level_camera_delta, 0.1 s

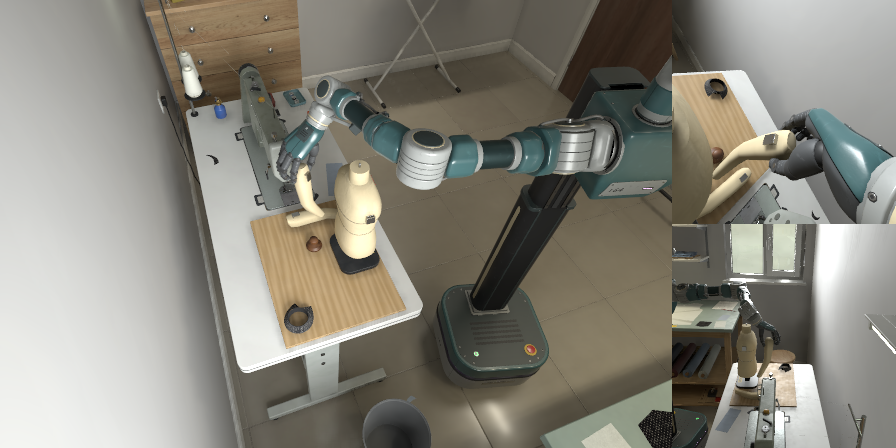R -87 788 825, -11 99 10, -70 -1 -72, 46, tips 18 26 126, 24 84 127, 4 91 126, -12 91 122, -28 92 108. Base. Camera 1102, 1 78 63, 100 -1 0

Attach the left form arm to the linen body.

R521498530505518505485t501507499i499494500m500500500r500500500l500500500 B500500500
